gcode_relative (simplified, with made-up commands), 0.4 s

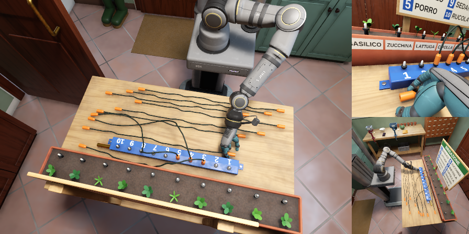R 522 156 13, 37 44 -82, 76 -65 0, 22, tips 12 16 104, 13 63 105, 6 37 62. Base. Camera 795 17 892, -40 -12 -91, -20 98 -4

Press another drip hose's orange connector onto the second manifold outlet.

G91 G1 X-7.8 Y-5.9 Z0.5 A0.2 B0.3 C15.3 S21.8
